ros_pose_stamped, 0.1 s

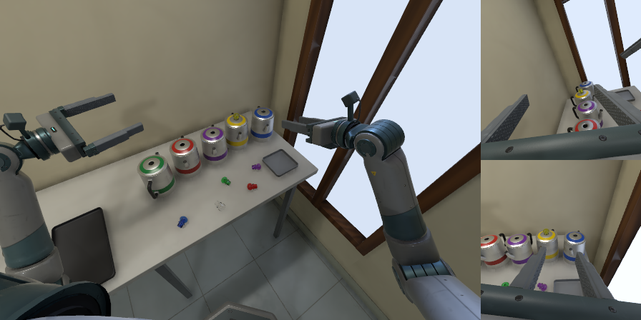R 674 -34 263, 66 62 -42, 62 -77 -14, 58. L 520 429 336, 87 -49 -7, -50 -84 -22, 128. Camera 131 18 663, 65 14 -74, 22 -98 0
right_pose: {position: {x: 0.6745, y: -0.0339, z: 0.2634}, orientation: {x: -0.806, y: -0.247, z: -0.484, w: 0.234}}
right_gripper: {position: 0.0578}
left_pose: {position: {x: 0.5196, y: 0.4289, z: 0.3358}, orientation: {x: 0.683, y: -0.264, z: 0.673, w: 0.101}}
left_gripper: {position: 0.1280}

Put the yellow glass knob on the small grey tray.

right_pose: {position: {x: 0.6983, y: 0.0223, z: 0.2500}, orientation: {x: -0.828, y: -0.239, z: -0.469, w: 0.196}}
left_pose: {position: {x: 0.5195, y: 0.4292, z: 0.3358}, orientation: {x: 0.683, y: -0.264, z: 0.674, w: 0.101}}
